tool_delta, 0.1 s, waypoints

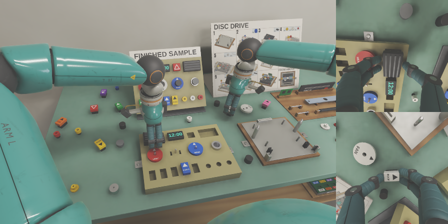R 252 488 570, 0 100 0, -50 0 -86, 31, tips 0 -26 145, 12 23 146, -12 23 147. L -40 470 407, 0 100 -1, -20 1 98, 45, tips 0 31 145, 12 -31 147, -12 -31 147. Base. Camera 1319, 1 67 74, 100 -1 0

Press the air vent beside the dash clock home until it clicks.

R500500500501501500484t500511497i500494498m500494498 L500510486500500500501t500500500i500501500m500500500 B500500500
